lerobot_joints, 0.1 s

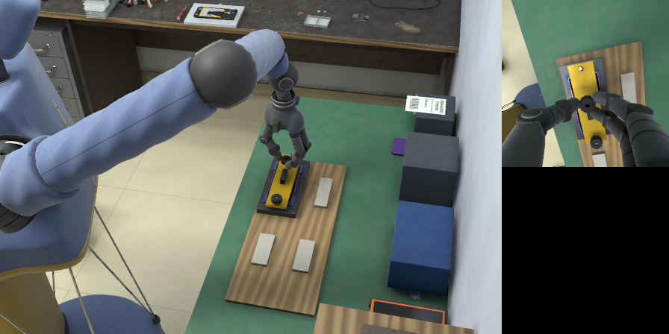R joints 123 8 -120 105 -58 26 -142, 691 88 921, 0 -1 -100, 84 -54 0, 18, tips 0 -20 176, 15 21 178, -15 20 178. Torso joints 566. Camera 577 -1273 2140, 1 74 -68, 100 -6 -5
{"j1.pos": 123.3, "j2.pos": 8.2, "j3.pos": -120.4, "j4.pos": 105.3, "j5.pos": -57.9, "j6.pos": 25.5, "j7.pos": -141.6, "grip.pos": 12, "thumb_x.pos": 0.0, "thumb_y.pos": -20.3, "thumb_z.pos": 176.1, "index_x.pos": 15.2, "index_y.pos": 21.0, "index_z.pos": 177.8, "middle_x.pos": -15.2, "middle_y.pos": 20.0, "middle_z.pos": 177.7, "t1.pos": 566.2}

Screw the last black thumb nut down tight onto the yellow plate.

{"j1.pos": 123.4, "j2.pos": 5.0, "j3.pos": -121.3, "j4.pos": 102.3, "j5.pos": -56.0, "j6.pos": 26.5, "j7.pos": -152.5, "grip.pos": 2, "thumb_x.pos": 0.0, "thumb_y.pos": -12.4, "thumb_z.pos": 173.7, "index_x.pos": 15.2, "index_y.pos": 14.3, "index_z.pos": 175.9, "middle_x.pos": -15.2, "middle_y.pos": 13.6, "middle_z.pos": 175.9, "t1.pos": 566.2}
